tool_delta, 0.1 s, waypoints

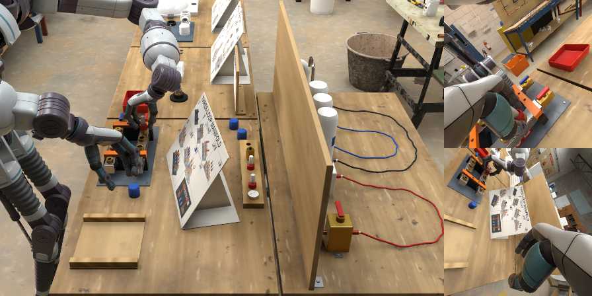R -261 851 1118, 38 88 -30, 56 4 82, 52, tips 21 22 153, 30 94 155, 6 94 155. L -294 1083 1758, 0 100 0, 96 0 -29, 31, tips 23 -32 153, 30 -84 154, 6 -84 154. Base. Camera 1185, 0 56 83, 100 -1 0

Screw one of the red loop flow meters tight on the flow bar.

R500502499499500501500i500500499m500500500 L502499499499500471506t500504500i500498500m500498500 B501500500
